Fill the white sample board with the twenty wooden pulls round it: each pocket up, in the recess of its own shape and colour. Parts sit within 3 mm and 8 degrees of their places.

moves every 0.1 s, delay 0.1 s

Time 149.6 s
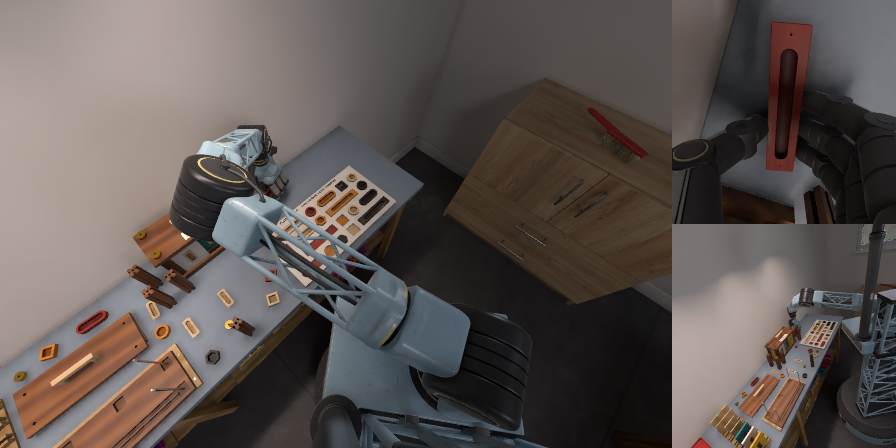C561 R434732415499600500593501463028t500473676i530525678m500524678r470523678e448602317

R505478500500496500500
R513480500500490500500
R525485500500482500500
R534487499499474500500
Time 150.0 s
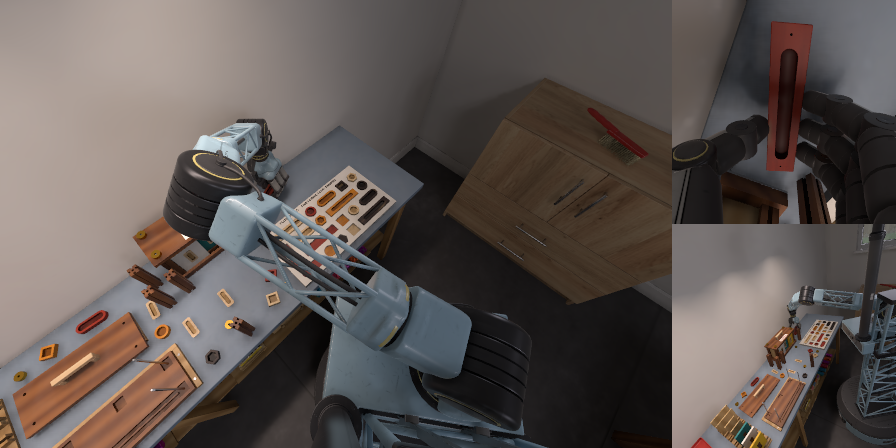C561 R437725415499600500595501469027t500473676i530525678m500524678r470523678e449596316

R539488495499468500500e514471507
R540489493500465499500
R539490490500464499500
R536490488500463499500
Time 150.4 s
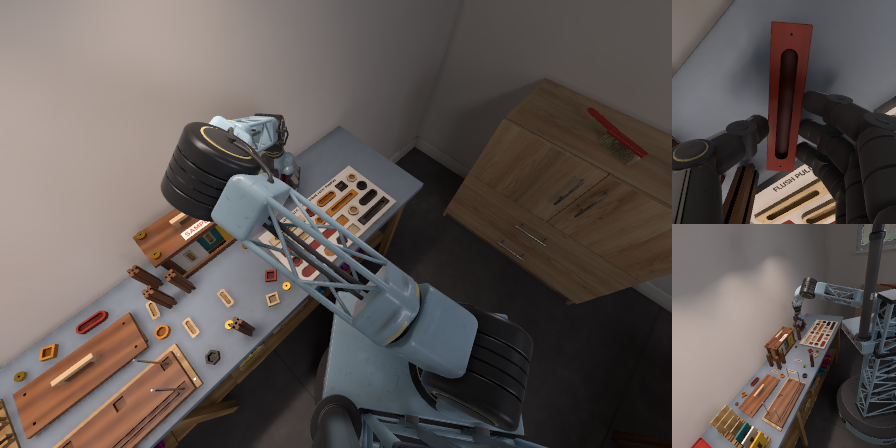C561 R451721414499600500600501509027t500473676i530525678m500524678r470523678e454585319

R535491487500464500500e520468505
R533492485500464500500e520470504
R531494483500464499500e521471505
R530495481500463499500e522472506
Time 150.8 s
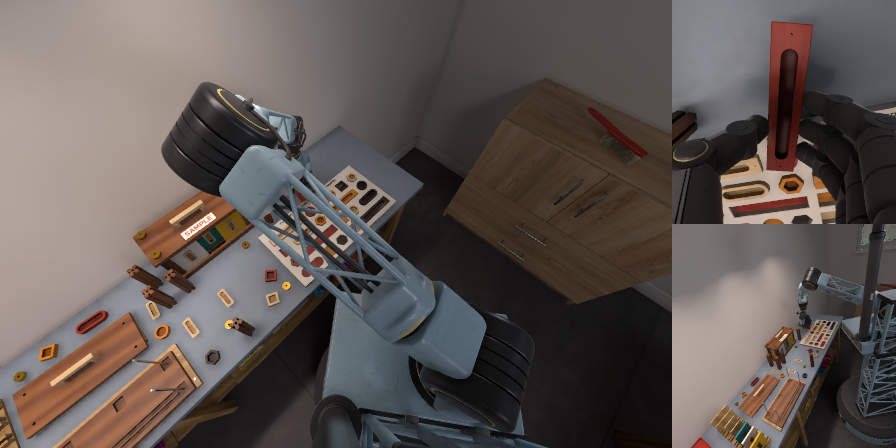C561 R465717409499600500583501556027t500473676i530525678m500524678r470523678e462572321

R527498479500464499500e522473505
R525499476500464500500e523475505
R523500474499464500500
R521501472499464499500
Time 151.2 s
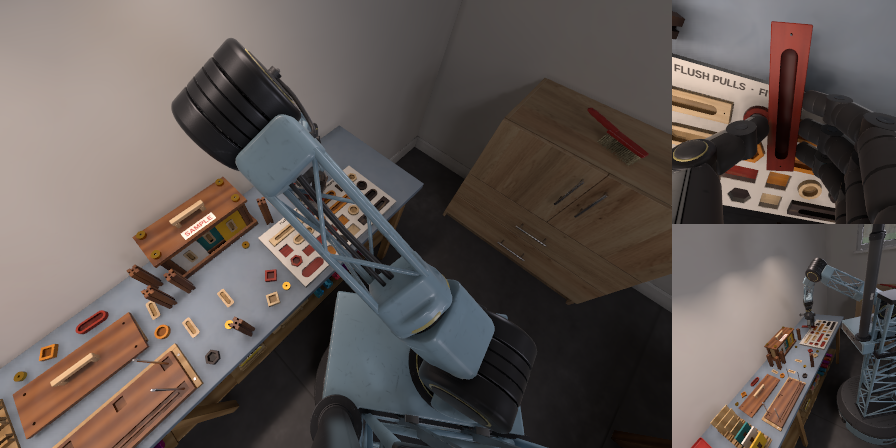C561 R476716401499600501545500589027t500473676i530525678m500524678r470523678e472560323

R519503471500464499500
R517504469500463500500
R516504467499463500500
R514504465499464500500e523483504
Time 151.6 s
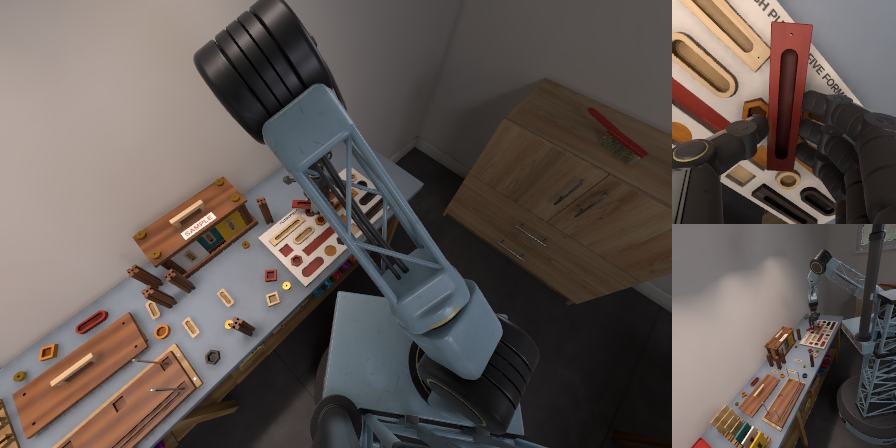C561 R484717389500600501496499600027t500473676i530525678m500524678r470523678e483551326

R510505462500465500500
R508506461500465500500
R507507465500469499500
R503507471499476499500
